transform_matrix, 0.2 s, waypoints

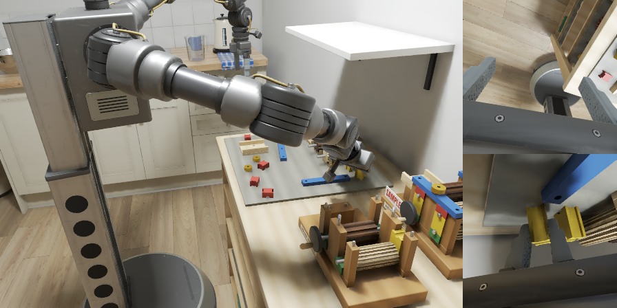R 700 -306 44, 62 33 -71, -47 88 0, 23. L 552 310 220, 0 0 -100, 0 -100 0, 110. Base. Camera 85 -1048 575, 25 85 -46, 95 -31 -5
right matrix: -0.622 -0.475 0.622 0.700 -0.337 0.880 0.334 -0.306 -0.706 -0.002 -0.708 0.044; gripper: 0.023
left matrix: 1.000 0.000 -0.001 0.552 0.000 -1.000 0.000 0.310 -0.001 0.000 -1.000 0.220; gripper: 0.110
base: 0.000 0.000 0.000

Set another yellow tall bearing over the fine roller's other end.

right matrix: -0.622 -0.473 0.624 0.700 -0.337 0.881 0.333 -0.306 -0.707 -0.003 -0.707 0.049; gripper: 0.000
left matrix: 1.000 0.000 0.000 0.552 0.000 -1.000 0.000 0.310 0.000 0.000 -1.000 0.220
